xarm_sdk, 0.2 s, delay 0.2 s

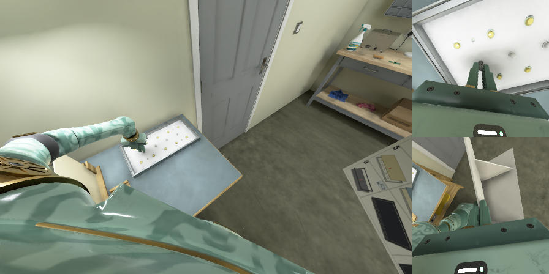R 323 -463 457, 39 19 -90, 26 -96 -9, 3. L 354 530 25, 3 1 -100, 49 -87 0, 11. Base. Head 22 51. Camera 87 28 679, 58 24 -78, 37 -93 0
right.set_servo_cartesian([323.4, -462.8, 457.4, -174.3, -25.0, 12.4])
right.set_gripper_position(21)
left.set_servo_cartesian([353.8, 530.2, 25.1, 179.8, -2.0, 29.3])
left.set_gripper_position(82)
base.move(0.0, 0.0, 0.0)
head.move(22.0, 51.1)

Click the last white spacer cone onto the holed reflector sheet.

right.set_servo_cartesian([323.3, -462.7, 458.2, -174.4, -25.0, 12.5])
right.set_gripper_position(2)
left.set_servo_cartesian([354.1, 530.2, 15.9, 179.8, -2.0, 29.3])
left.set_gripper_position(3)
base.move(0.1, 0.0, 0.0)
